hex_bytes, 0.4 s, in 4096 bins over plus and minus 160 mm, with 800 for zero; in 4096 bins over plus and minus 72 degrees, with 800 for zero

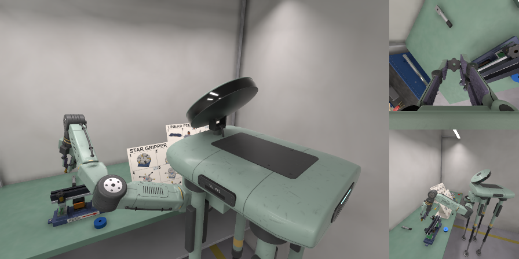R -576 499 867, -36 92 18, 90 39 -20, 26. Base. Camera 1580, 1 33 94, 100 -3 0

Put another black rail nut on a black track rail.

5E184B83873089E4BDFF3800800800
